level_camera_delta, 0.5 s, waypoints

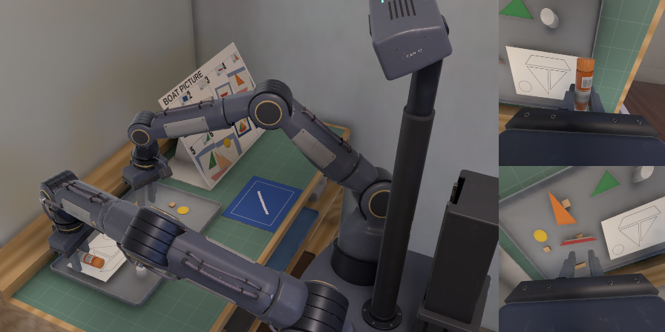R -281 965 1155, -10 100 0, -68 -7 -73, 24. L -409 983 955, -1 100 3, -40 3 -91, 23. Base. Camera 1053, -1 60 80, 100 1 0

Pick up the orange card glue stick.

R454521478502469488500 L485505487497506499477 B500500500
